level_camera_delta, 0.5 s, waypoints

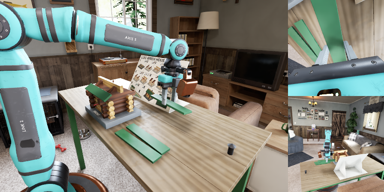R 107 281 642, -7 100 -5, 85 8 52, 44. Camera 405, -1 37 93, 100 2 0

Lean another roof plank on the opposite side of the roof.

R349437625482489529495
